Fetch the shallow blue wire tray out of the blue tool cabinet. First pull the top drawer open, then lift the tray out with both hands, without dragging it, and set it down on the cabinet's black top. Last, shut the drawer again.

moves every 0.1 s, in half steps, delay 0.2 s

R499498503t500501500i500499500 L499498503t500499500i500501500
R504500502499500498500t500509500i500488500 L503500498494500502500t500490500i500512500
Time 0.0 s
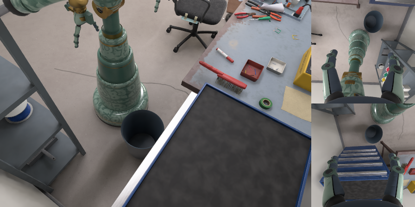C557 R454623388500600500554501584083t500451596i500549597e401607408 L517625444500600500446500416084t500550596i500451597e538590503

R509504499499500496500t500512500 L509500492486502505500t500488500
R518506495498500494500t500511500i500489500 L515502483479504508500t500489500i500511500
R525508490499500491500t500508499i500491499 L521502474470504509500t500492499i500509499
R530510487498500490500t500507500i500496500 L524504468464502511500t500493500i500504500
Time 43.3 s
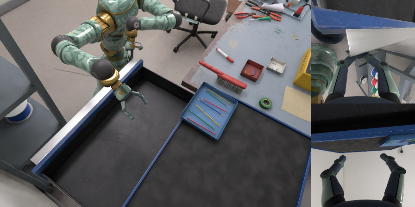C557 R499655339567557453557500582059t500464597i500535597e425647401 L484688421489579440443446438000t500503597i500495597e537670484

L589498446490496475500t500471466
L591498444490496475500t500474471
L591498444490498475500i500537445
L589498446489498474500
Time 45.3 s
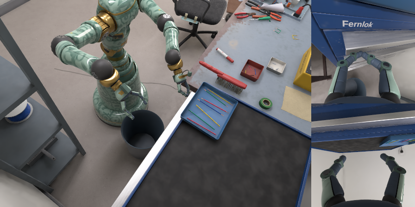C557 R498654339567557453557500582059t500464597i500535597e425647401 L548688379538553425422475443000t500503593i500496597e525670475

L486492519t500506501i500496501
L469488536t500518502i500484502
L454484554t500525502i500477502
L445480565i500479501
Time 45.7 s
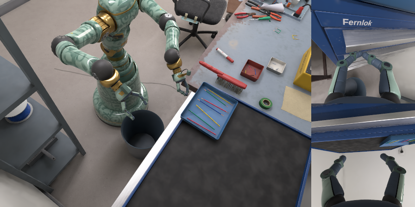C557 R499655339567557453557500582059t500464597i500535597e425647401 L546687381538553425422475443000t500505594i500494597e528670476

L442480567i500487499
L444480566t500503500i500495499
L453482555i500499499
L465488541i500501499
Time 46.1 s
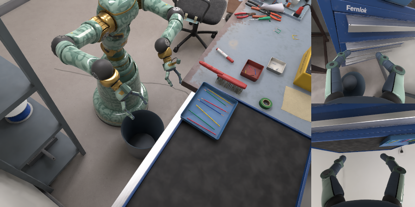C557 R498654339567557453557500582059t500464597i500535597e425647401 L535684394539553425422475443044t500528595i500473598e538667485

L480494521t500499500
L493496507
Lt500499501
hold
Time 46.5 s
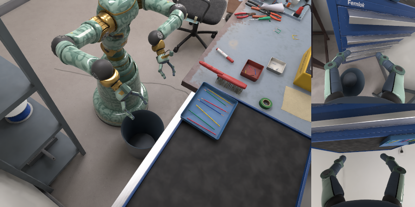C557 R498654339567557453557500582059t500464597i500535597e425647401 L529682400538553425422475442043t500527595i500474597e541665489

Lt500499501i500501500
hold
hold
hold
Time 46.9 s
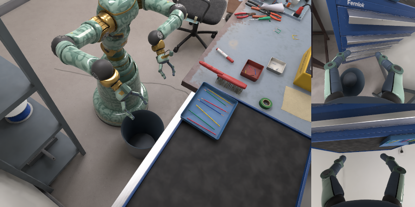C557 R498654339567557453557500582059t500464597i500535597e425647401 L529682400538553425422475443042t500526596i500474597e541665489

hold
hold
hold
hold
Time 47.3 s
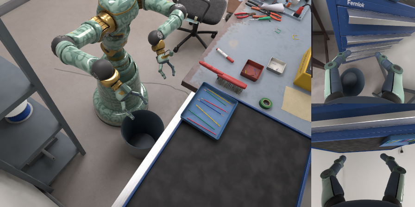C557 R498654339567557453557500582059t500464597i500535597e425647401 L529682400538553425422475443041t500526597i500474597e541665489

done
